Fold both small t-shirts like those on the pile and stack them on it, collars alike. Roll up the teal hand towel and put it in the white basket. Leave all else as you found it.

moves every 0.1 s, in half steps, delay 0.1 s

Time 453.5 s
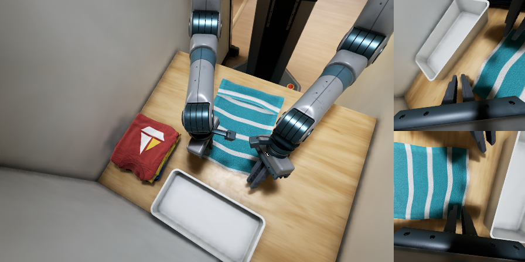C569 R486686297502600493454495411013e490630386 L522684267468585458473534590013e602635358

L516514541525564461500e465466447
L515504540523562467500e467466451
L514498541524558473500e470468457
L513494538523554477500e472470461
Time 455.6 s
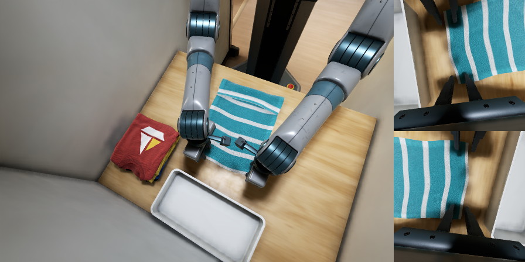C569 R483691296503600496454498411032e488628383 L524690278491600502546503589032e585620340

R490530500507500498500 L491534498503500492500
R497528500507500498500 L494530501505500494500
R499528502507500498500 L499528502507500495500
R502526501507500498500 L499526502507500498500
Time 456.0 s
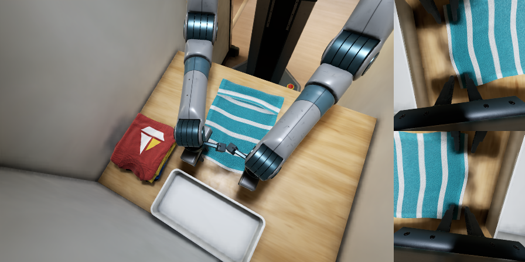C569 R481697295504600501454503411032e487626380 L521697277497600505546497589032e579615337

R502522501505500497500 L502520501507500498500
R502516501504500498495 L503514502504500498495
R502508504 L505506504
R503504505501500498491 L505502507500500500493
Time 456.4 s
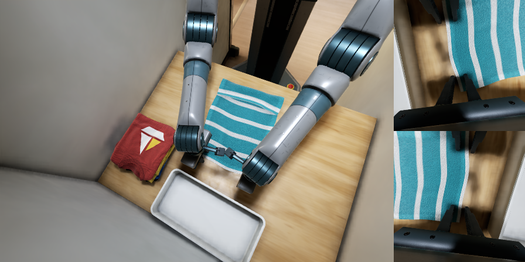C569 R481701295506600504454506411030e487624377 L520701277498600508546493589027e575610335

R504502508 L505502509
R504502508500500500494 L505502509500500500495
R505502509 L505502509
R504502511500500500494 L505502509500500500494
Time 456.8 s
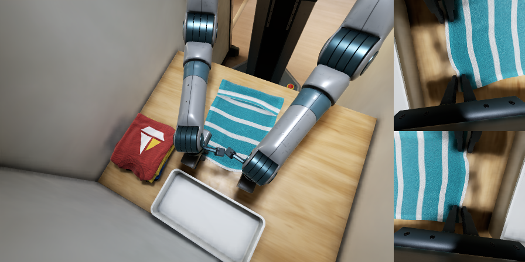C569 R481701296507600505454507411016e487623377 L521701278498600508546493589016e575611335

R504502511 L507502511
R504504511500500500496 L507502511500500500496
R504504511 L507502511
R506506512 L507502511
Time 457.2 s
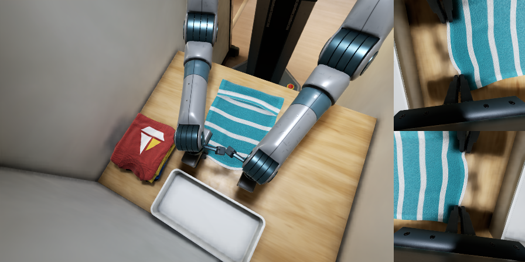C569 R481700296506600504454507411007e487624378 L521701279498600508546493589006e576612336

R506504512 L507502511500500500495
R506504512 L507502511
R504504511 L507502508
hold
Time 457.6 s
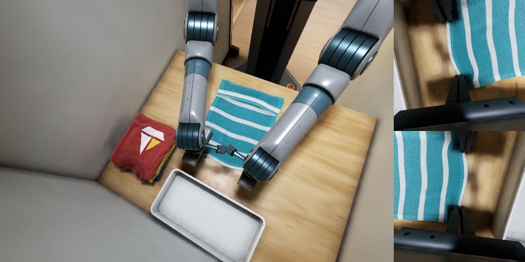C569 R482700297506600504454506411007e487625379 L521701279498600508546494589002e577613337

hold
hold
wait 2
R501502508499500502500 L506498505497500500500
R501498508493500505500 L506494505493500502500
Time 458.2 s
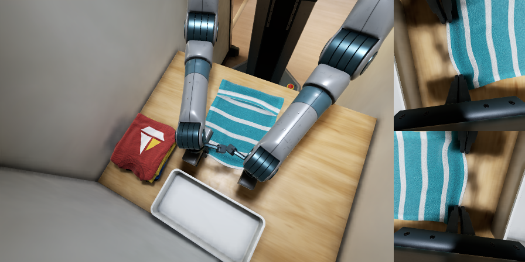C569 R482700297506600504454506411007e487625379 L521701280498600508546494589002e578614337

R503492510487500507500 L508488506487500507500
R503486512479500511500 L507482508480500510500
R503480512475500513500 L508480509475500513500
R503480515472500516500 L510478510470498515500
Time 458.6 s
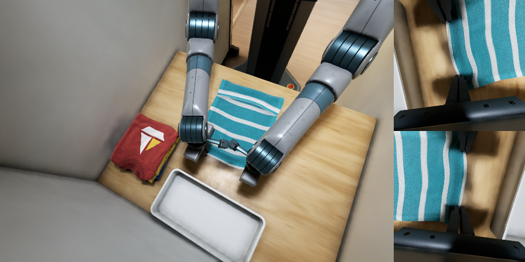C569 R482699298503600499454500411006e488628384 L522700280496600503546500589002e582619341

R503480515469500517495 L510480513469500517500
R505482517469500517500 L509482515469500517500
R508484519466500517500 L511484519466500517500
R511486521466500517500 L512486520465500518500
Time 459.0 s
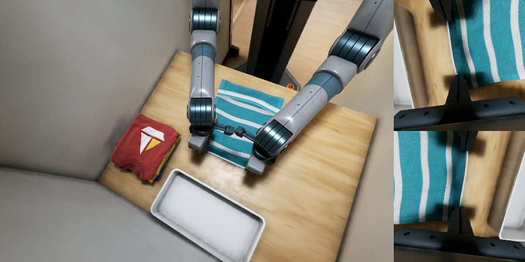C569 R483696300494598481455481413002e489635396 L523696282487598485545519587002e592629350

R512488524465500518500e523534591 L513488523465500518500
R512490524466500517500 L514490521466500517500
R510494523468500518500 L513496523469500517500
R510500520469500517500 L512500520469500517500
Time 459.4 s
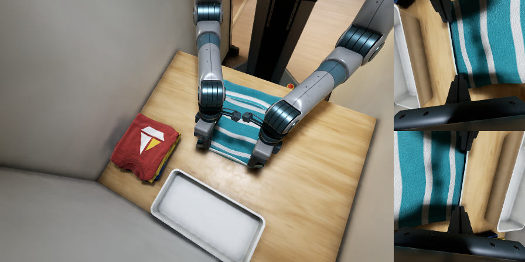C569 R484695303486592464458462418002e492640410 L525695285478592468542538582002e602636361

R510506520469500517500 L512506520470500515500
R510508520470500515500 L511508521470500515500e543524572
R510510520473500515500 L511510521472500513500
R508510519475500513500 L510510520475500513500
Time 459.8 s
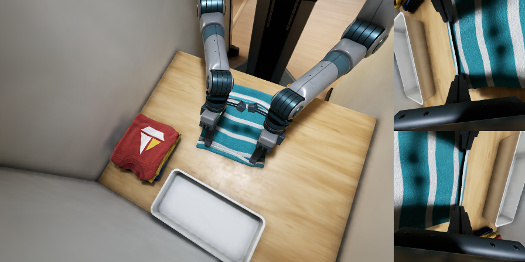C569 R486696306479584451461446425002e495643423 L526696288471584455539553575002e611641372

R508508516480500510500 L508510516480498510500
R506508512484500508500 L506506512485500509500
R504504508
hold
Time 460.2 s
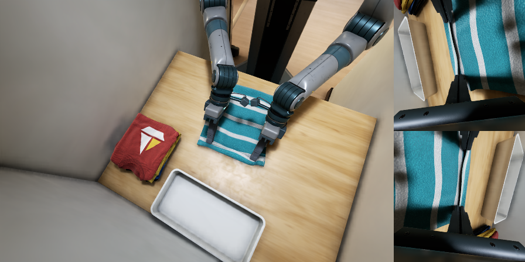C569 R487697308475578442464437431002e497644432 L527697290466578447536563569002e615643380

L502500501
hold
hold
hold
hold
